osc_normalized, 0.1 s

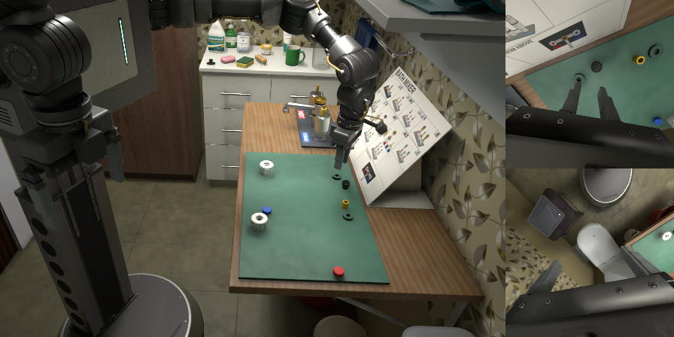R 351 -260 1210, 0 0 -100, 0 100 0, 110. L 596 389 966, 0 0 -100, -15 -99 0, 32. Base. Camera 740 -531 1561, -34 74 -58, 90 44 4

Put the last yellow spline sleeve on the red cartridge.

[0.000, 0.000, 0.000, 0.000, 0.000, 0.000, -1.00, 0.062, -0.124, -0.014, -0.003, -0.004, -0.077, 0.42, 0.000, 0.000, 0.000]
